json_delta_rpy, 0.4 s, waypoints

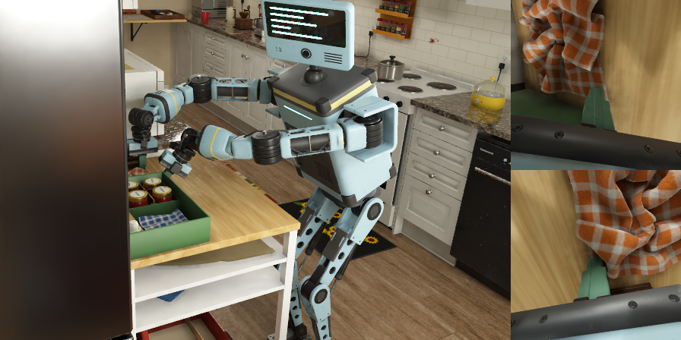R 616 -342 15, 0 0 -100, 100 -1 0, 0. L 609 -185 18, 56 -17 -81, -78 22 -58, 0. Base. Camera 1272 1506 848, -49 -78 -39, -86 51 6

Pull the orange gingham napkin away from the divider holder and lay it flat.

{"right": {"position": {"x": 0.0, "y": 0.1, "z": -2.9}}, "left": {"position": {"x": 1.2, "y": -0.2, "z": -1.7}}, "base": {"forward": 0.0, "left": 0.1, "turn_left": 0.0}}
